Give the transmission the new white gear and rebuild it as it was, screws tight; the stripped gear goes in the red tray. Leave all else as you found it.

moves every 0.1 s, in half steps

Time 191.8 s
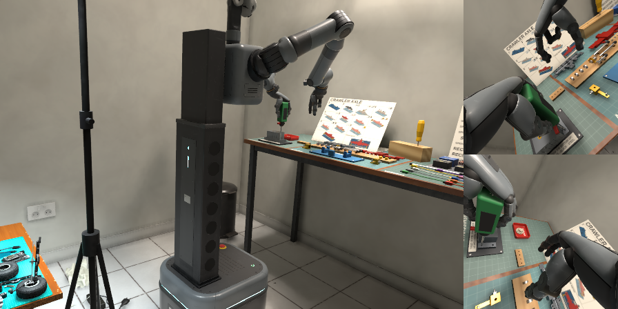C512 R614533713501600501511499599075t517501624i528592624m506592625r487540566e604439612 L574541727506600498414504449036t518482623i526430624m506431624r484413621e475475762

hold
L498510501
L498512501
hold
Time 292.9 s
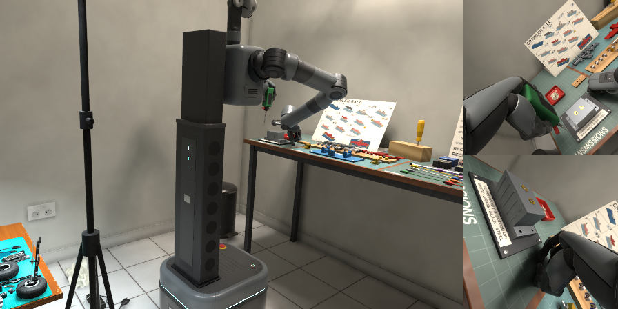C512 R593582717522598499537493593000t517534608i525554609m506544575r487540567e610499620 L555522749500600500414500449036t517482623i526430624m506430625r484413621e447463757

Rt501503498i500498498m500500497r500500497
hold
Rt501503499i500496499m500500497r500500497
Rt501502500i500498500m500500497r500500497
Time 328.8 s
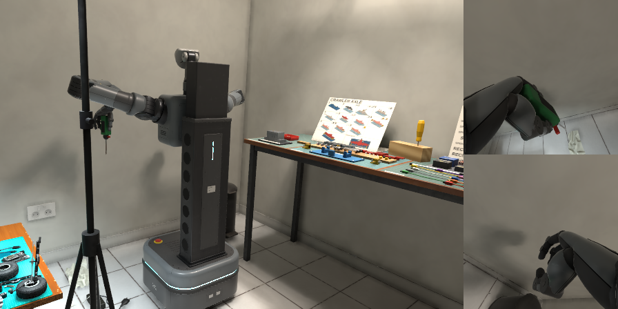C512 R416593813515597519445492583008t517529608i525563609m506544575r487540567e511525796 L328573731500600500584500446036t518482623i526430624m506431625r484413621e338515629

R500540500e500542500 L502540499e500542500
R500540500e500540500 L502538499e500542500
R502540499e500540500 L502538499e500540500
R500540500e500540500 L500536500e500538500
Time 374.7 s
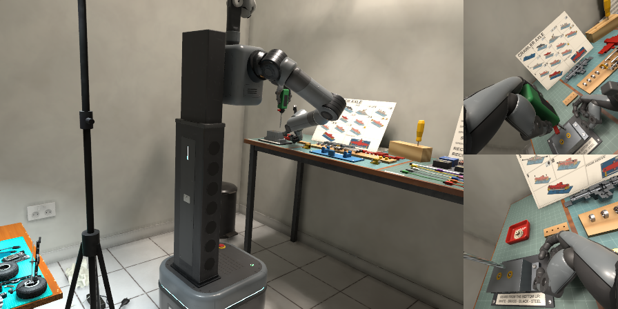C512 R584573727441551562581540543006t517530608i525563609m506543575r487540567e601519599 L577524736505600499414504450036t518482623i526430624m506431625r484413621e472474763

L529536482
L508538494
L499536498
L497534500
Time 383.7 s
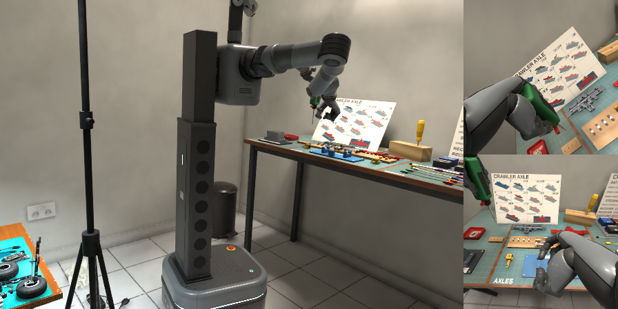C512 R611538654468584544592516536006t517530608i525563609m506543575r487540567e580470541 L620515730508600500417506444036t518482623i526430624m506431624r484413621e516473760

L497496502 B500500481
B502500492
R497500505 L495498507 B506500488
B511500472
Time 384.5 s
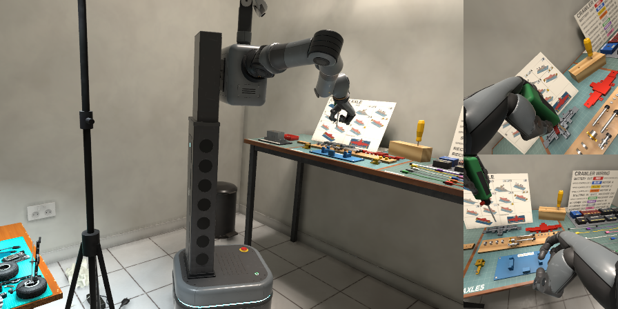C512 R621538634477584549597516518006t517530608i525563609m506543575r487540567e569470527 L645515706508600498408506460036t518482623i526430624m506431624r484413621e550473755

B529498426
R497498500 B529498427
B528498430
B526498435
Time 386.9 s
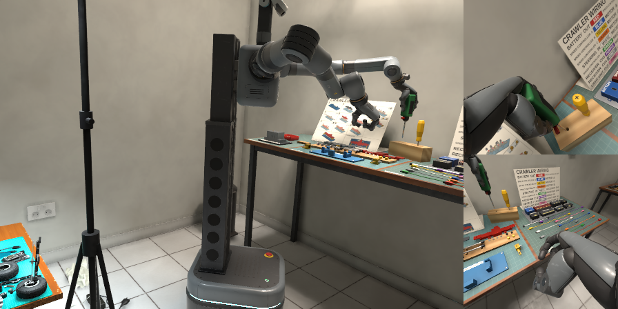C512 R633538590496584554597516482006t517530608i525563609m506543575r487540567e545470509 L723522679507600498408506462036t518482623i526430624m506431624r484413621e617476715

L517520512
L498506501
hold
R498498501
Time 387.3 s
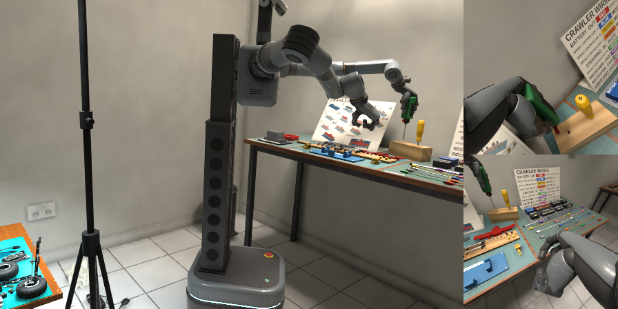C512 R633538590496584554597516482006t517530608i525563609m506543575r487540567e545470509 L724523680508600498408507461036t518482623i526430624m506431624r484413621e618478714

hold
L502500499
L500504500498500501500
L497510500496502501500
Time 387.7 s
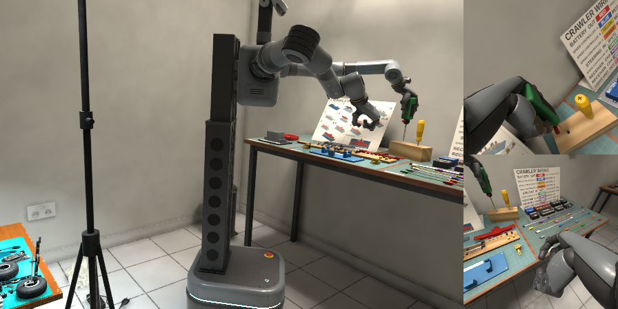C512 R633538590496584554597516482006t517530608i525563609m506543575r487540567e546470509 L724525680508600497408506461036t518482623i526430624m506431624r484413621e618478713

L497522500
L499534498
L499542498
L500544500
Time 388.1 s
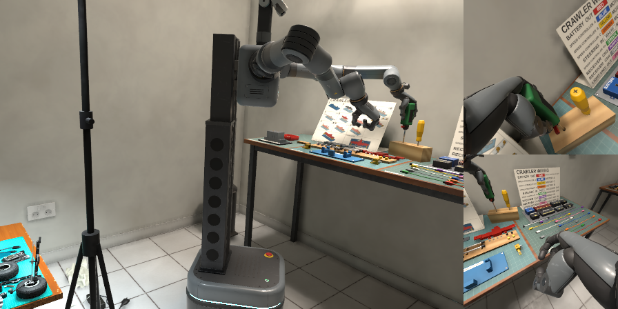C512 R633538590496584554597516482006t517530608i525563609m506543575r487540567e546470509 L724533679508600496408506462036t518482623i526430624m506431624r484413621e618481714

L500544500
L498540501
L498532501
L500524500
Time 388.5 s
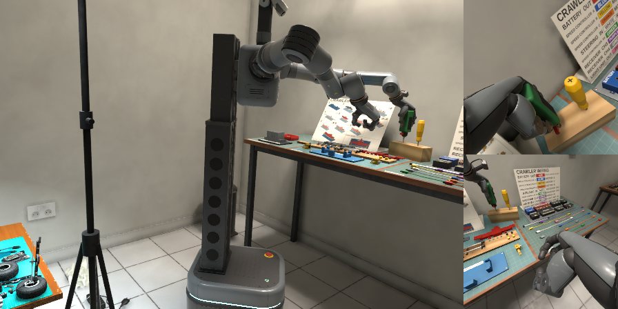C512 R633538591496584554597516482006t517530608i525563609m506543575r487540567e546470509 L724541679508600496408506462036t518482623i526430624m506431624r484413621e618485713

L500512500
hold
L498496501
hold
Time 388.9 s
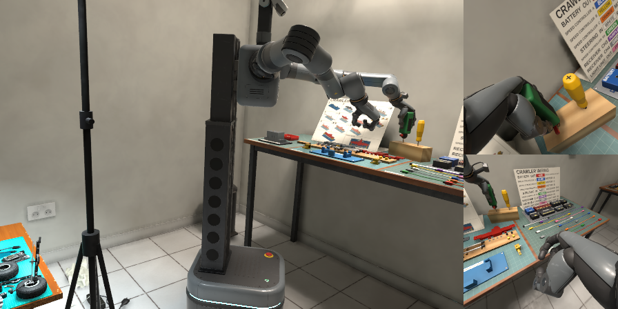C512 R633538590496584554597516482006t517530608i525563609m506543575r487540567e546470509 L724542679508600496408506462036t518482623i526430624m506431624r484413621e618485712

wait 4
L501496502
hold
hold
hold
L498498501t501480496i499512497m500507498
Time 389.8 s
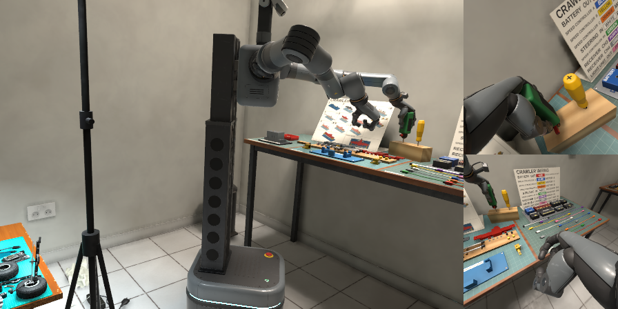C512 R633538590496584554597516482006t517530608i525563609m506543575r487540567e546470509 L724542680508600496408505462036t518483623i526430624m506431624r484413621e618485712

Lt501500500i500501500m500501500
Lt500501500i500499500m500499500r500499500
L500498500500500500500t500501500i500499500m500499500r500498500
Lt500501500i500498500m500498500r500497500
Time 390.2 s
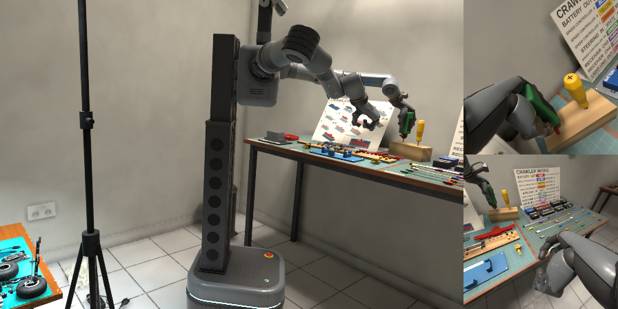C512 R633538591496584554597516482006t517530608i525563609m506543575r487540567e546470509 L724542680508600496408506462040t518485624i526428625m506429625r484412621e618485713

Lt500502500i500498500m500497500r500496500
Lt499506500i501491500m500490500r499492500
Lt499509500i501487500m500487500r499490500
R499500498 L499500498t499505500i501491500r499493500
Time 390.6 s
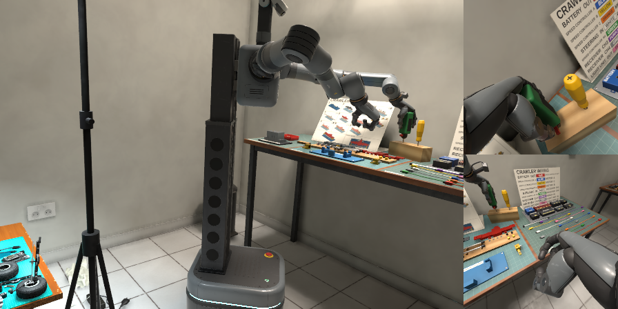C512 R633538590496584554597516482006t517530608i525563609m506543575r487540567e546470509 L724542680508600496408506462059t517493624i527417625m506417625r483401621e618485713

Lt499501500r500499500
Lr500503500
L500500500r500504500
L500490500t500499500r500504500
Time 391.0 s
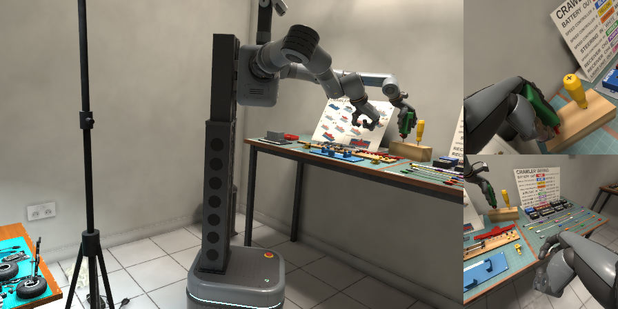C512 R633538590496584554597516482006t517530608i525563609m506543575r487540567e545470509 L724542679508600496408506462061t517492624i527416625m506415625r483404621e618485712

L500472500r500504500
L500448503r500504500
L498428501r500504500
L499414498r500504500
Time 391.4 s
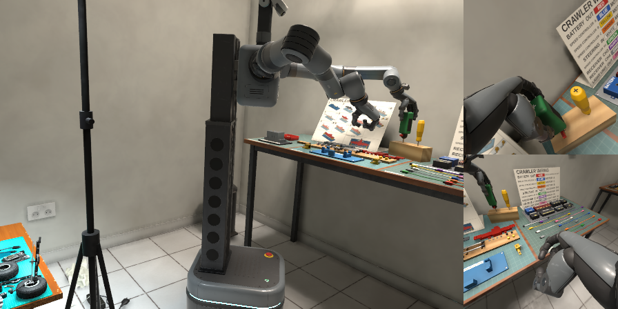C512 R633538590496584554597516482006t517530608i525563609m506543575r487540567e545470509 L724530680508600496408506462060t517492624i527416625m506415625r483409621e618481714

L499412498r500505500
L489424512r500505500
R501500502 L472444532
L457466552
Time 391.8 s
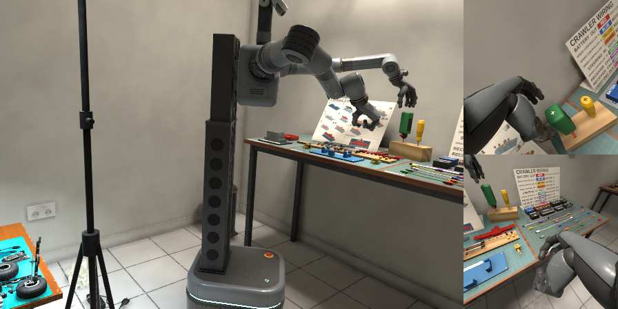C512 R633538590496584554597516482006t517530608i525563609m506543575r487540567e545470509 L720515684508600496408506462060t517492624i527416625m506415625r484414621e616474718

L450486563
L447498565
L447502565
L451502557
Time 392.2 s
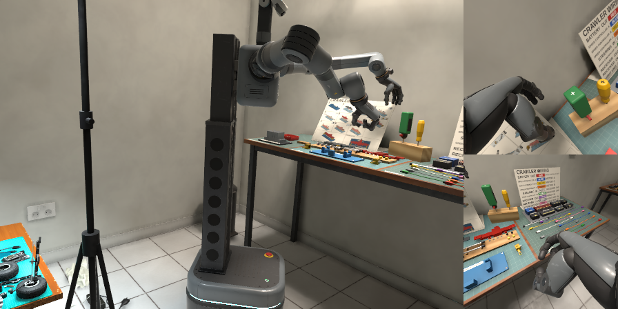C512 R633538591496584554597516482006t517530608i525563609m506543575r487540567e546470509 L709515698508600496408506462060t517492624i527416625m506415625r484414621e606473734

L461500544
R499500498 L476498527
R499500498
L498500501
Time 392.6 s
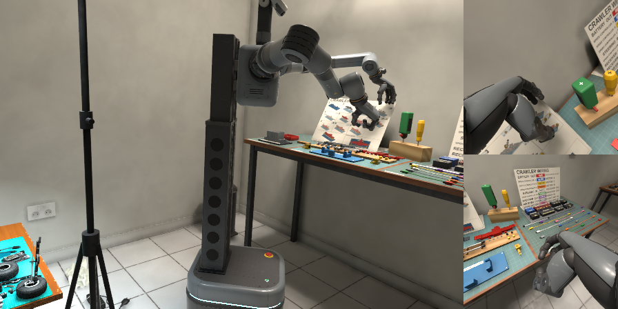C512 R633538590496584554597516482006t517530608i525563609m506543575r487540567e545470509 L705515703508600495408506462060t517492624i527416625m506415625r484414621e600472740

hold
L500500500
hold
L498500501
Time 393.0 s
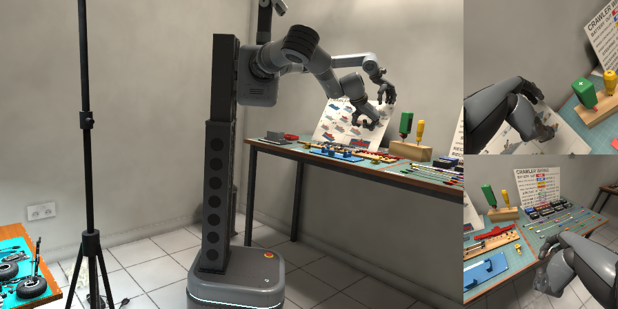C512 R633538590496584554597516482006t517530608i525563609m506543575r487540567e545470509 L705515703508600496408505462060t517492624i527416625m506415625r484414621e601472740

L500502503
hold
R501500502
hold
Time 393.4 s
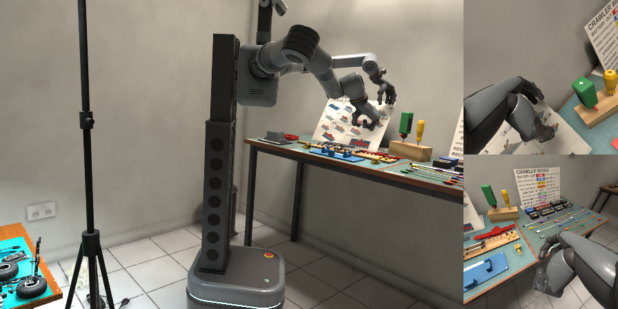C512 R633538590496584554597516482006t517530608i525563609m506543575r487540567e545470509 L705515703508600496408505462060t517492624i527416625m506415625r484414621e600472740

hold
hold
hold
hold
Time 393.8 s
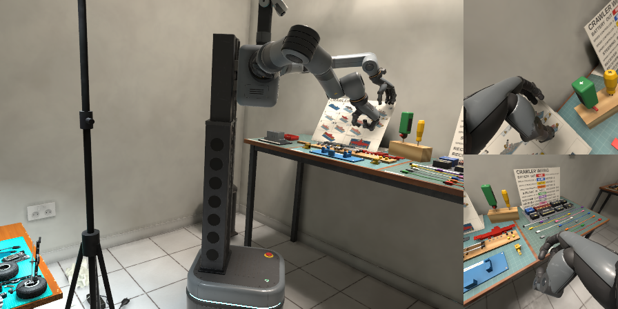C512 R633538591496584554597516482006t517530608i525563609m506543575r487540567e546470509 L705515703508600496408505462060t517492624i527416625m506415625r484414621e600472740

hold
hold
hold
hold
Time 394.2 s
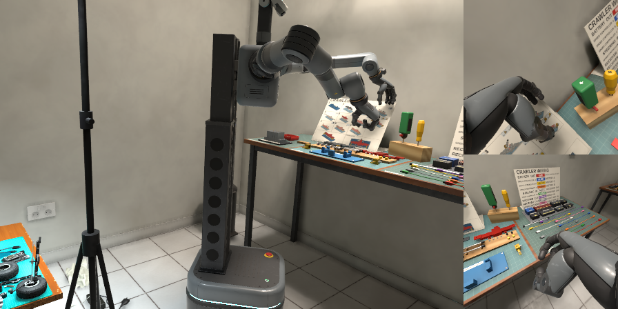C512 R633538591496584554597516482006t517530608i525563609m506543575r487540567e546470509 L705515703508600496408505462060t517492624i527416625m506415625r484414621e600472740

done
